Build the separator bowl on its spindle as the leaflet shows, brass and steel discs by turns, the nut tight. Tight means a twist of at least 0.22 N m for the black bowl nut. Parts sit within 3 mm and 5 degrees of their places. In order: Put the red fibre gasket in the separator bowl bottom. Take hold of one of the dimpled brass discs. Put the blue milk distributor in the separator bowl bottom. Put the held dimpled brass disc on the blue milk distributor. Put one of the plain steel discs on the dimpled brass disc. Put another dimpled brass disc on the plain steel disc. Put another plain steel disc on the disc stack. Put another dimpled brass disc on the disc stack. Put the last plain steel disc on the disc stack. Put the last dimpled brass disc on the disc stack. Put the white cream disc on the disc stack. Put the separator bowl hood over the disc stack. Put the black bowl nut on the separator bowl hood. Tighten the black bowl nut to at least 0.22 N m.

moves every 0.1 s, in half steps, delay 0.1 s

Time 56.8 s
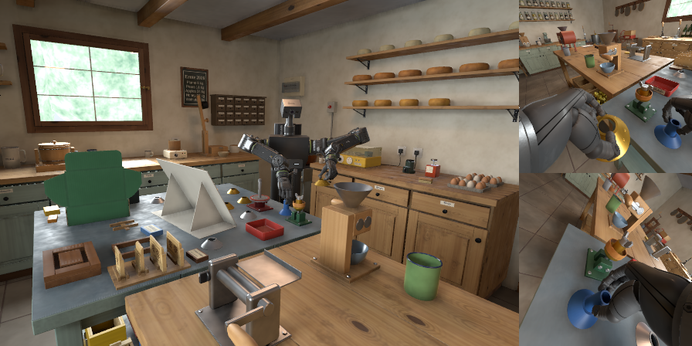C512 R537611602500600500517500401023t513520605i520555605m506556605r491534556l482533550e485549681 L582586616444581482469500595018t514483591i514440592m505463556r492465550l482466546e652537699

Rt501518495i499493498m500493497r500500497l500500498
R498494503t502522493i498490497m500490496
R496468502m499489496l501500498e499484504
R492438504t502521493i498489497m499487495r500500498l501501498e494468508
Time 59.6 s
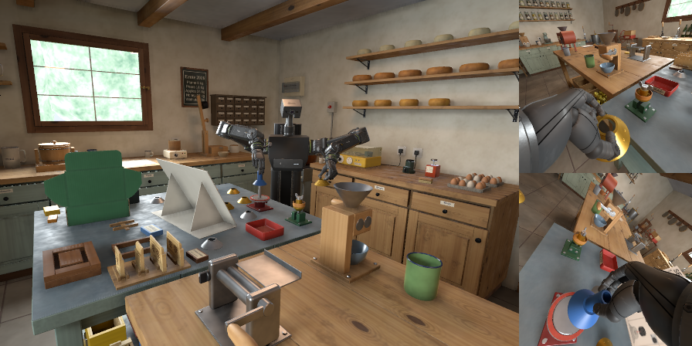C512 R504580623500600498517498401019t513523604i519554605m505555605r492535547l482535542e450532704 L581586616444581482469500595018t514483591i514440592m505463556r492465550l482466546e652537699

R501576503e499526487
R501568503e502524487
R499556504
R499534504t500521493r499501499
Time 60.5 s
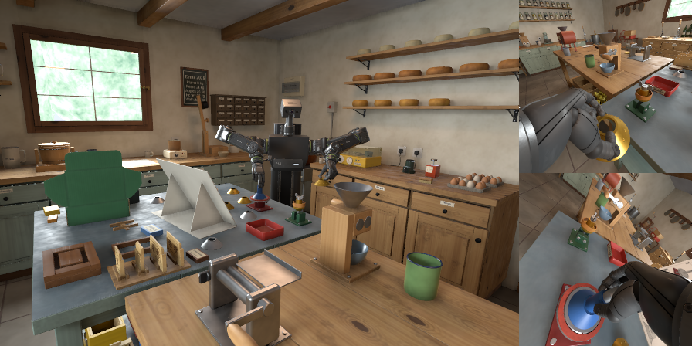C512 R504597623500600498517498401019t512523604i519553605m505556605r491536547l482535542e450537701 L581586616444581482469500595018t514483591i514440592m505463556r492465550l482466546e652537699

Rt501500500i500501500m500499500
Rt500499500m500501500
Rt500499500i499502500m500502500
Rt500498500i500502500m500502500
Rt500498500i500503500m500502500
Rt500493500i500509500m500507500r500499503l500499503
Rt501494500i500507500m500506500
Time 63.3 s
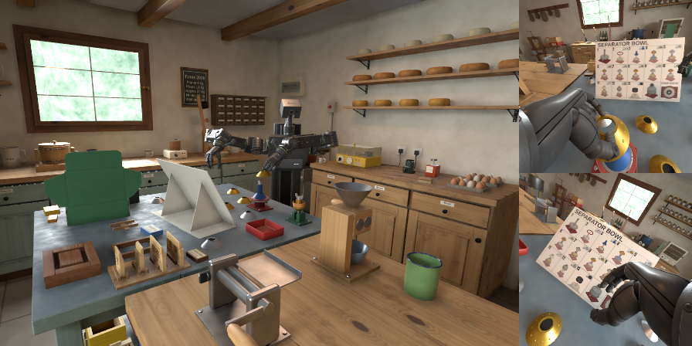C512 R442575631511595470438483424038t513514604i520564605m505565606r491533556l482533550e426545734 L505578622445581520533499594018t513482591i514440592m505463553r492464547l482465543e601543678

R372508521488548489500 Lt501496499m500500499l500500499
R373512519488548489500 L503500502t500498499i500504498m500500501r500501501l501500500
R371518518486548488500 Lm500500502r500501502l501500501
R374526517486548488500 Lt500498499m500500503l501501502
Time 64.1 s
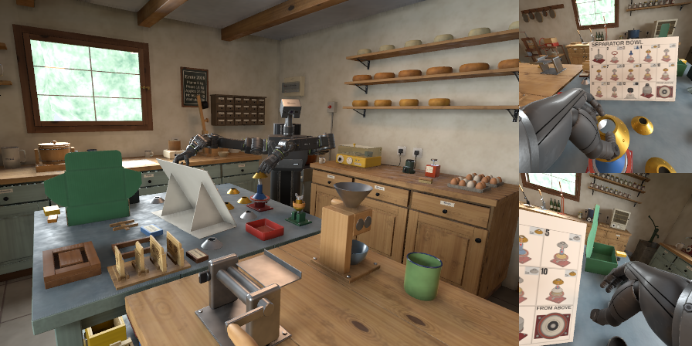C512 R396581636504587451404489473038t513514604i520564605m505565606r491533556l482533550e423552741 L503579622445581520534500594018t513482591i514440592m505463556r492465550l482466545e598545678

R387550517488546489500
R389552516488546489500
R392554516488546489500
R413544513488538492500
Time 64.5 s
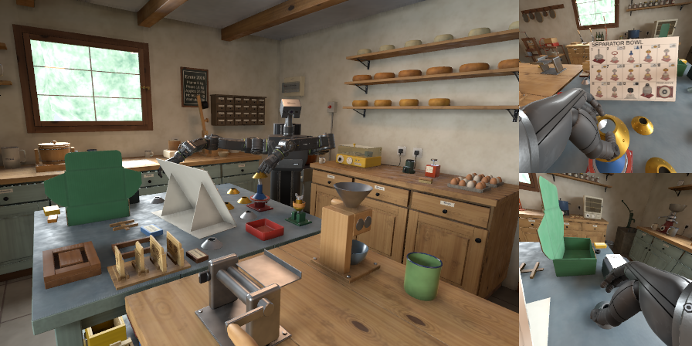C512 R378589639497584446400495497038t513514604i520564605m505565606r491533556l482533550e424554736 L503580622445581520534500594018t513482591i514440592m505463556r492465550l482466545e598545678

R449524506492524497500
hold
R499498502
R503498502
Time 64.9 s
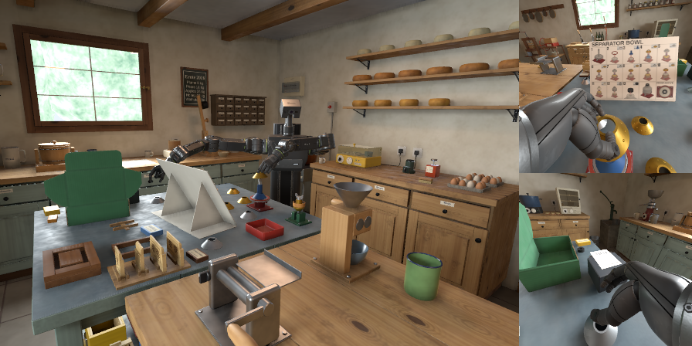C512 R363596640490581442402500518038t513514604i520564605m505565606r491533556l482533550e426555730 L503580622445581520534500594018t513482591i514440592m505463556r492465550l482466545e598545678

R503498502500500500500
hold
hold
hold
hold
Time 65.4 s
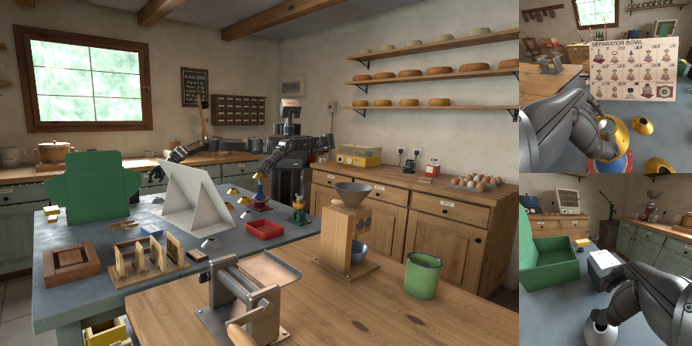C512 R363596640490581442402500518038t513514604i520564605m505565606r491533556l482533550e426555730 L503579622445581520534500594018t513482591i514440592m505463556r492465550l482466545e598545678

hold
R505498503 L503498502
R507498505
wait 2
R503496502 L503498502
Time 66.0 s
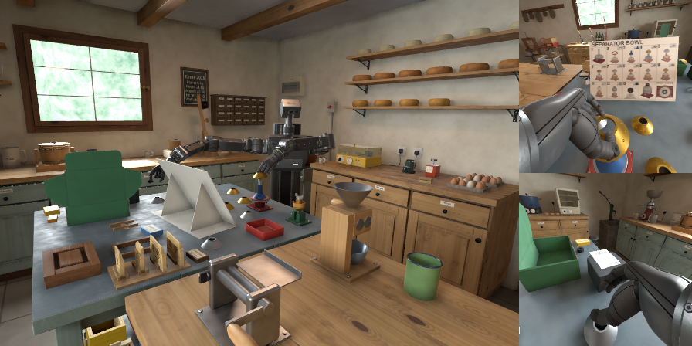C512 R364596641490581442402500518038t513514604i520564605m505565606r491533556l482533550e425555730 L503579622445581520534500594018t513482591i514440592m505463556r492465550l482466545e598545678

hold
L503500502
L504520505
L504546505500502500500e499518497
L504568505
L505576503
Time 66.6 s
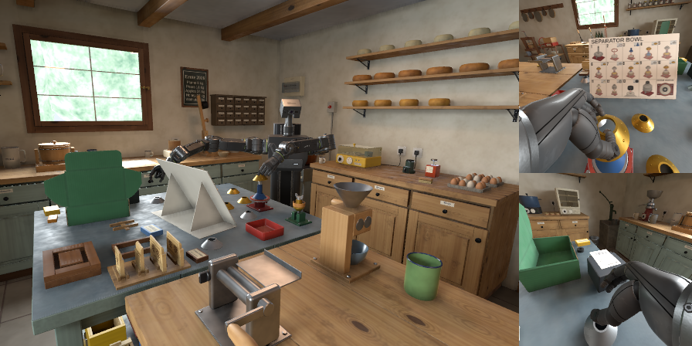C512 R364596641490581442402500518038t513514604i520564605m505565606r491533556l482533550e425555730 L503584622445581521535500594018t513482591i514440592m505463556r492465550l482466545e599546678

L502568504
L502554504
L502550504
L503554502
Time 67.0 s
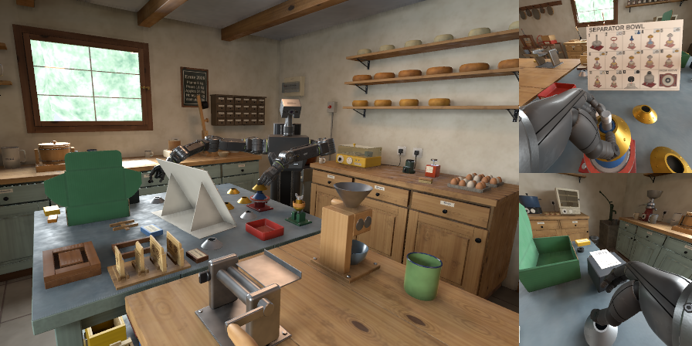C512 R364596640490581442402500518038t513514604i520564605m505565606r491533556l482533550e426555730 L503596622445581521535500594018t513482591i514440592m505463556r492465550l482466545e599551677

L503554502
L503546502
L502528504
hold
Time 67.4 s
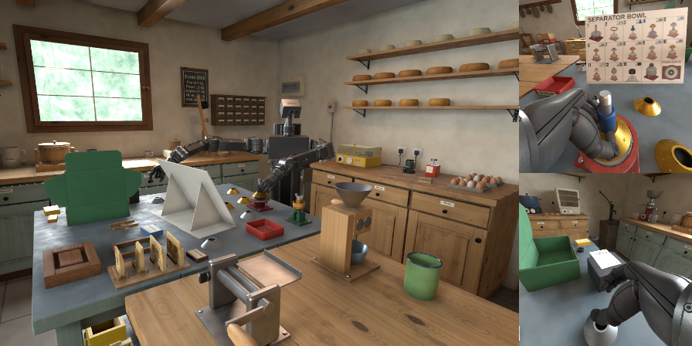C512 R364596640490581442402500518038t513514604i520564605m505565606r491533556l482533550e425555730 L503605622445581521535500594018t513482591i514440592m505463556r492465550l482466545e598557676

L502502504
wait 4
Rt500498501i500503501m500497498
Rt500491501i498511501m499485490
Rt500483500i496519500m499476476
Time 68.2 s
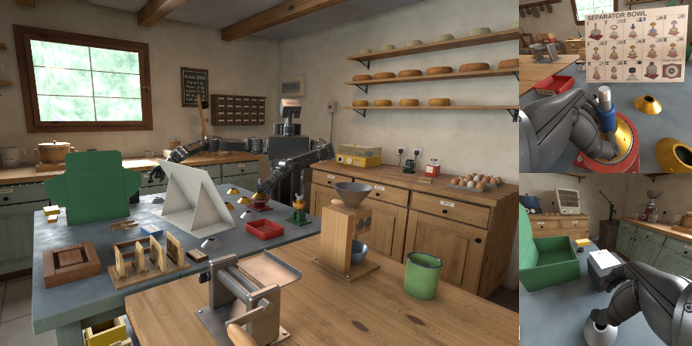C512 R364596641490581442402500518038t513514605i520564606m505564605r491533556l482533550e426555730 L503606622445581521535500594018t514482591i514440592m505463556r492465550l482466545e598557676

Rt500479498i495520498m500477463
Rt500483498i495514497m501487468
Ri498507498m500496485
Ri498503499m501500493
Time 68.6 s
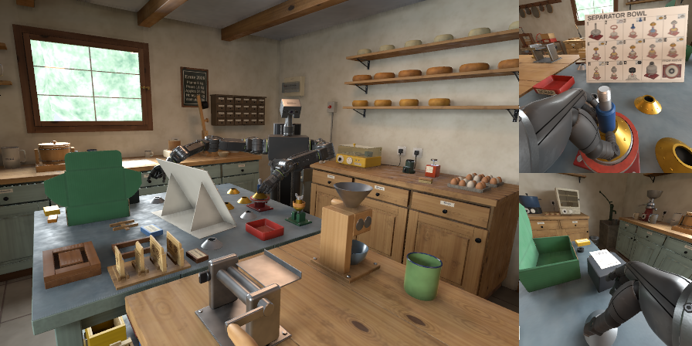C512 R364596641490581442402500518056t512493604i515586605m504537569r491533556l482533550e426555730 L503606622445581521535500594018t514482591i514440592m505463556r492465550l482466545e598557676

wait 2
Lt500499499i500503499m500501501r500500501
Lt500499500i500501500m500500501r500500501
Lt500501500i500499500m500499500r500500499
Lm500499499r500500499
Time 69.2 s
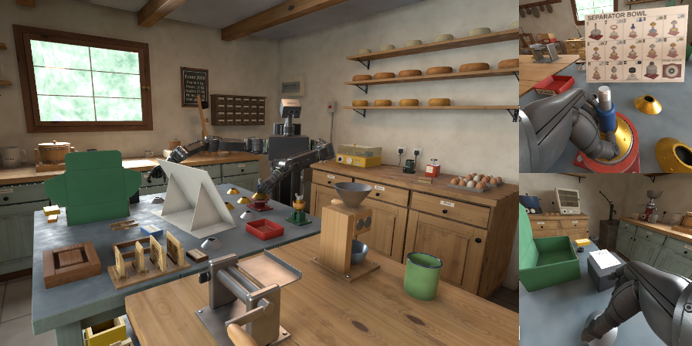C512 R364596641490581442402500518062t512489603i513589604m505537562r491533556l482533550e426555730 L503606622445581521535500594018t514482591i514440592m505463557r492466551l482466545e598557676

Lt500503500i500498500
Lt499504500i499496500m500501501r500500501l500500501
Lt500503500m500501503r500501503
Lm500501504r500501504
R503502502 L501494503i500499500m500500504r500500504l500500501
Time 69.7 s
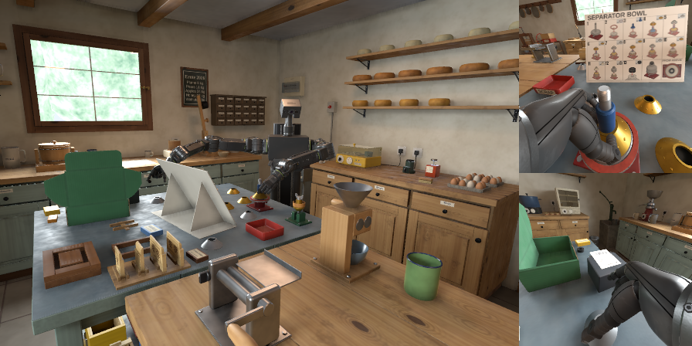C512 R364596641490581442402500518062t512489603i513589604m505537562r491533556l482533550e426555730 L503606622445581521535500594024t513486591i513436592m505463557r492466551l482466546e598557676

R503524502 L502466501m500500503r500500502l500500501e498478503
R503552502 L502430501m500500502r500500502l500500501
R502572504 L502404504l500500501
R502576504 L504394505l501501503
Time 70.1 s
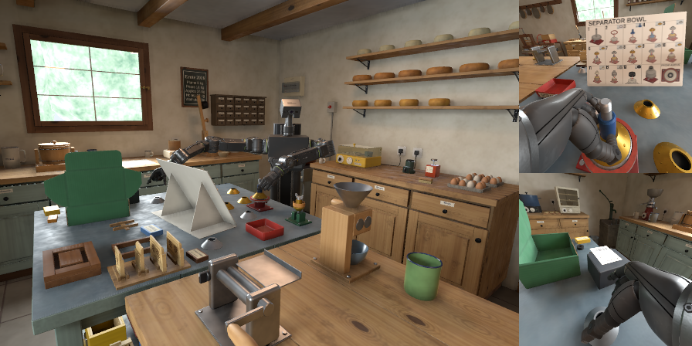C512 R364602640489581442402500518062t512489603i513589604m505537562r491533556l482533550e426556730 L503599622445581521535500594025t514487591i513435592m505463562r492466555l482466547e598554676

R502554504 L513396509
L526406515
L553442532e558456511
L579482547e587464514
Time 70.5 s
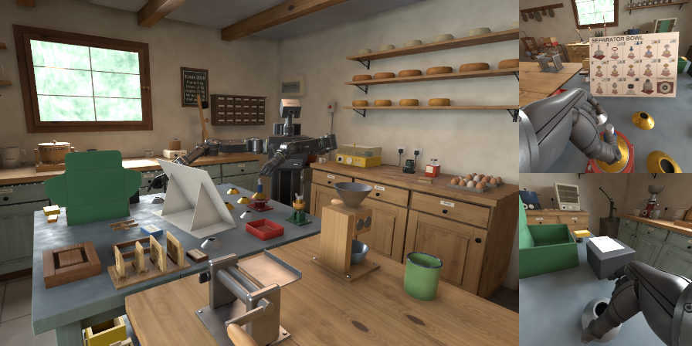C512 R364611640489581442402500518062t512489603i513589604m505537562r491533556l482533550e426559728 L505584623445581521535500594025t514487591i513435592m505463562r492466556l482467550e601546677

L598512555e606474519
R503498502 L606526558e609484524
L606532561
L605534563
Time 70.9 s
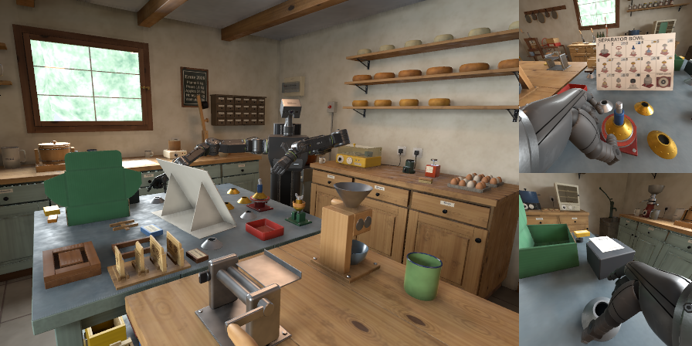C512 R364611641490581442402500518062t512489603i513589604m505537562r491533556l482533550e426559728 L520583631445581520535501594025t514487591i513435592m505463562r492466556l482467550e619539681

L605534563
L605534563
L605534563e596514551
L603534561e594516557
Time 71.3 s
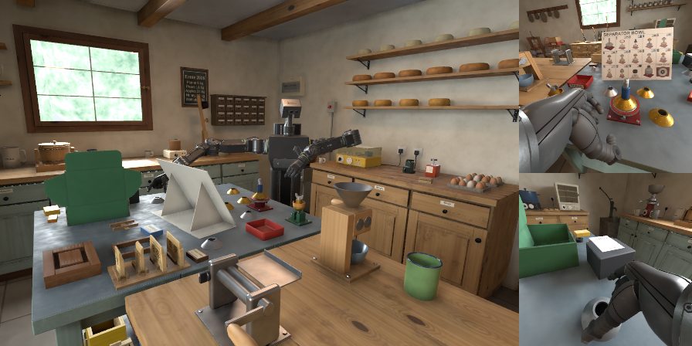C512 R364611641490581442402500518062t512489603i513589604m505537562r491533556l482533550e426559728 L540589643445581520535501594025t514487591i513435592m505463562r492466556l482467550e638540688

L603534561e592522564
L600534559e586526566
L574526544
hold
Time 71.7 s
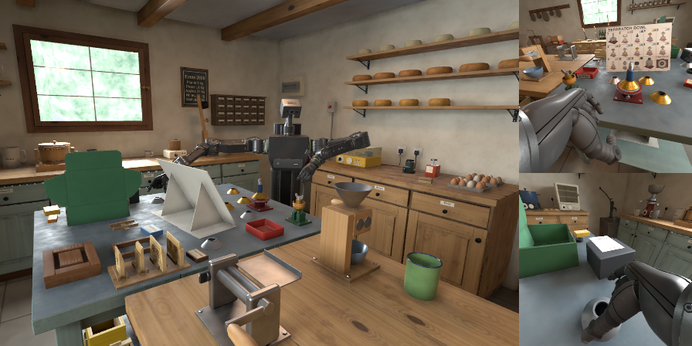C512 R364611641490581442402500518062t512489603i513589604m505537562r491533556l482533550e426559727 L558595652445581520535501594025t514487591i513435592m505463562r492466556l482467550e654543699

L512506511
hold
hold
hold
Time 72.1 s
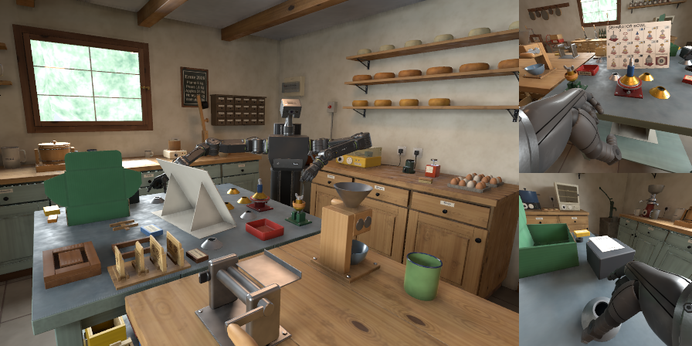C512 R364612641490581442402500518062t512489603i513589604m505537562r491533556l482533550e426559727 L561596654445581521535500594025t514487591i513435592m505463562r492466556l482467550e658544702

hold
R504506501t500509501i500495502
R504516498t500512497i500490499
R504522498t500515491i500489496
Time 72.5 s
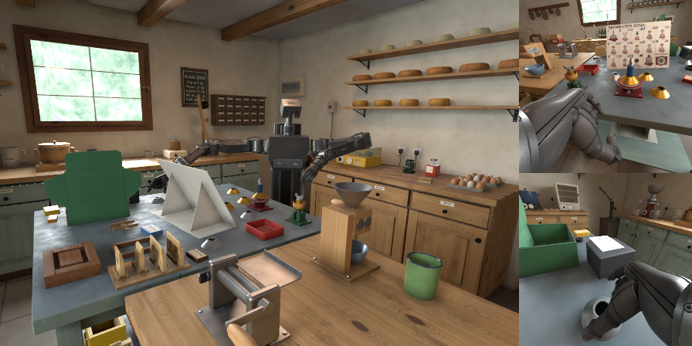C512 R364612641489581442402500518059t513491604i513588604m505537562r491533556l482533550e426559727 L561596654445581521535500594025t514487591i513435592m505463562r492466556l482467550e658544702

R504522498t500512487i500489490
R504522501t500510490i500489488
R503520502t500504494i500490491
R503516502t500503498i500497496
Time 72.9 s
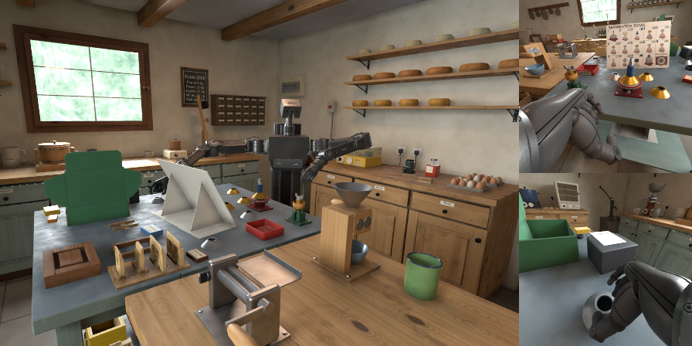C512 R364617640490581442402500518031t513510592i513570594m505537562r491533556l482533550e427561725 L561596654445581521535500594025t514487591i513435592m505463562r492466556l482467550e658544702

R503512502t500503499i500498499
R503510502i500498499
R502508501t501505499i501495498m500500498r500500498l500500499
R502508501t500501500i500499500m500499500r501500500l501500500
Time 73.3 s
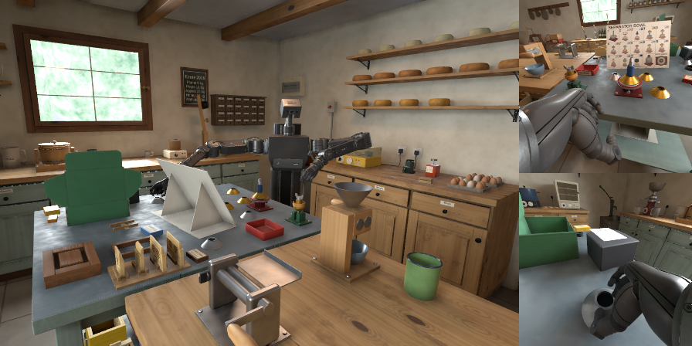C512 R364619640489581442402500518026t513513590i513566591m505537562r491533556l482533550e427562725 L561596654445581521535500594025t514487591i513435592m505463562r492466556l482467550e658544702

R502508501t500503500i500497500m500499499r500500499l500500499
Rt500499500i500501501m500500501r500500501l500500501
Rt500499500
hold
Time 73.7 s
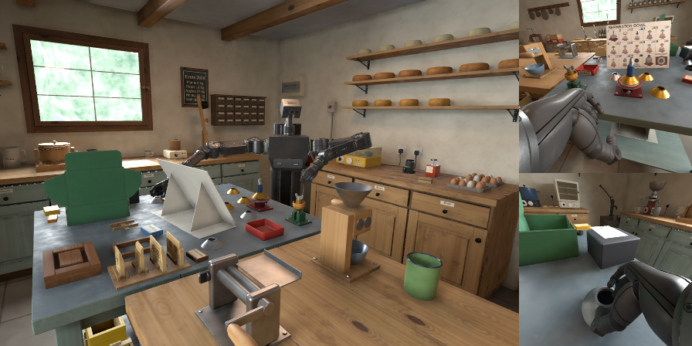C512 R364621640490581442402500518023t513515590i514564591m505537562r492533555l482533550e428563724 L561596654445581521535500594025t514487591i513435592m505463562r492466556l482467550e658544702

hold
Rt501504500i501495500
hold
Ri500495500
Rt500502500i500495500
Rt500499500i500499500
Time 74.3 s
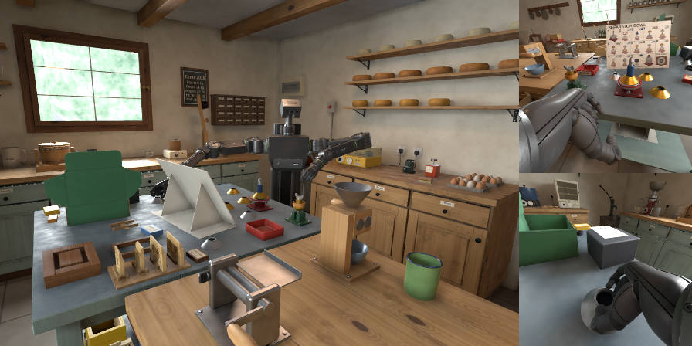C512 R364621640489581442402500518019t514517591i514560592m505537562r492533556l482533550e428563724 L561596654445581521535500594025t514487591i513435592m505463562r492466556l482467550e658544702

Rt500502499i501496498m500500499r500501498l501500498
Rt500504499i501496498m500500497r500500497
hold
Rt500505499i501494499m500500497r500500498l501500498
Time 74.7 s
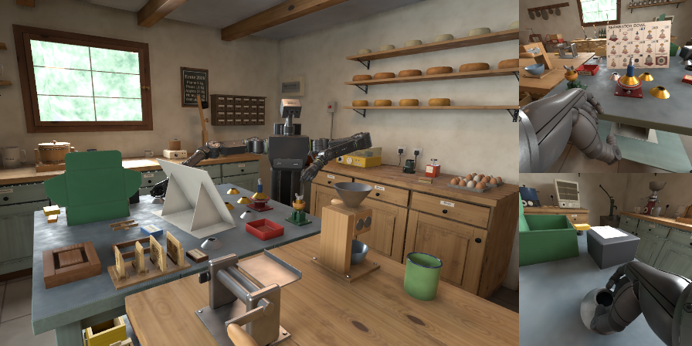C512 R364621640490581442402500518019t514517591i514560591m505537560r492534554l482533549e428563724 L561596654445581521535500594025t514487591i513435592m505463562r492466556l482467550e658544702

Ri501493498m500500497r500500498
Rr500500498l500500498
hold
Rm500500498r500500498l500500498
hold
R503492502
R505480503m500500498r500501498l500501498
R506466502500496500500
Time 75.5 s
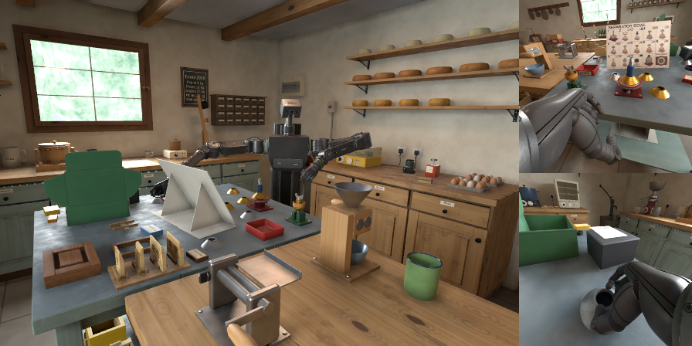C512 R364621640490581442402500518019t514517591i514560592m505537555r492533550l482533545e428563724 L561596654445581521535500594025t514487591i513435592m505463562r492466556l482467550e658544702

R506454502500490500500
R517440500500482500500m500501499r500501499l500501499
R540424498500472500500
R562412494498464499500
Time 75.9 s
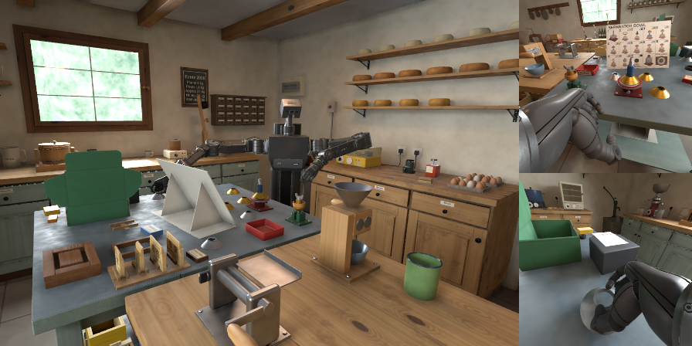C512 R365614640492581442401500513019t514517591i514560592m505537554r492534548l482534543e426561728 L561596654445581521535500594025t514487591i513435592m505463562r492466556l482467550e658544702

R579406494498458499500
R589406494498456499500r499501499
R593406491500456500500
R596410491500454500500
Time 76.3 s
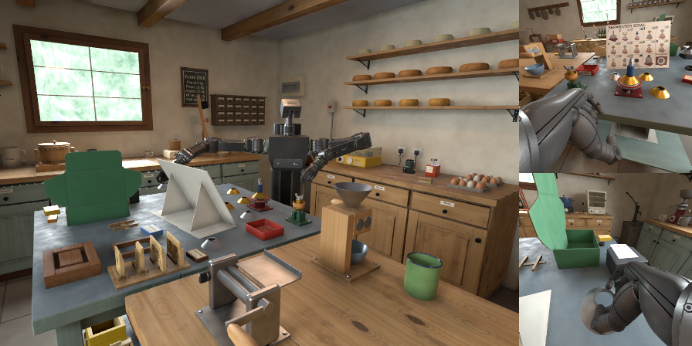C512 R378599638506581442401500490019t514517591i514559592m505538553r492535548l482535543e423558738 L561596654445581521535500594025t514487591i513435592m505463562r492466556l482467550e658544702

R600412489500454500500
R604420489500454500500
R610428488500454500500
R616438487498454499500
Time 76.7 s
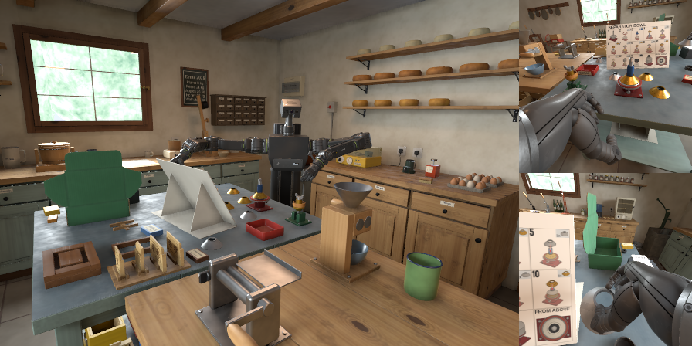C512 R395583636521581445407500464019t514517591i514559592m505538553r491536547l482535543e422557743 L561596654445581521535500594025t514487591i513435592m505463562r492466556l482467550e658544702

R620448488499456497500e503486495
R623458487499456497500e504482488
R628468486501454498500e505482482
R629478485500454500500e506482480
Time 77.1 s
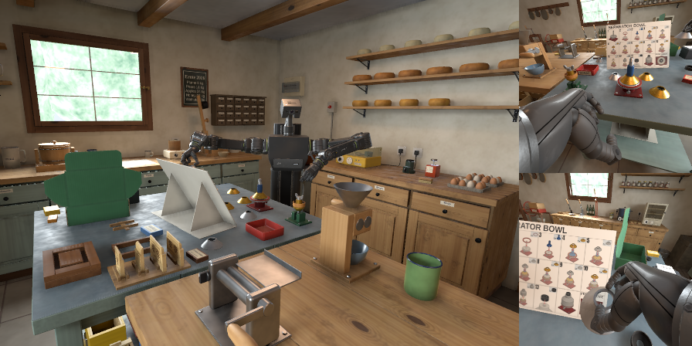C512 R416574634535581453419500441019t514517591i514559592m505538553r491536547l482535543e422555743 L561596654445581521535500594025t514487591i513435592m505463562r492466556l482467550e658544702

R631488486500454500500
R631492486501456498500
R631498486501456498500
R632498484501454498500
